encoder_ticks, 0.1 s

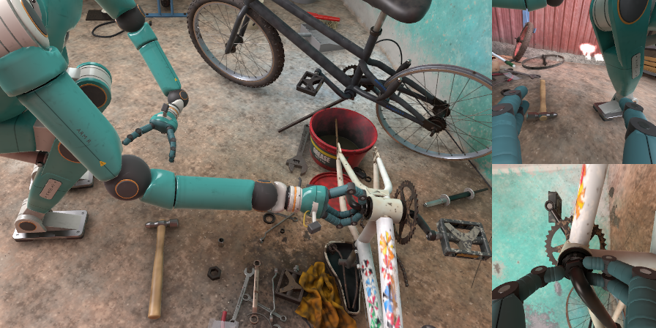R joints 67 24 7 57 69 20 129, 822 -373 341, 97 -26 1, 1 0 -100, 23, tips 0 -20 128, 12 19 130, -12 20 130. L joints 63 43 -65 68 -34 64 142, 320 27 194, -41 -90 -13, -91 39 13, 126, tips 0 75 145, 12 -74 147, -12 -74 147. Torso joints 32. Camera 431 -850 1002, 15 69 -71, 99 -16 6
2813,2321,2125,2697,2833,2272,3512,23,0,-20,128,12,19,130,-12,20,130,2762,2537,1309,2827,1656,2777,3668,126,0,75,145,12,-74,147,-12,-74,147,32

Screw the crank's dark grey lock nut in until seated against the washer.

2818,2294,2177,2700,2753,2244,3250,8,0,-17,127,12,15,129,-12,15,129,2762,2537,1309,2828,1656,2777,3669,126,0,75,145,12,-74,147,-12,-74,147,32
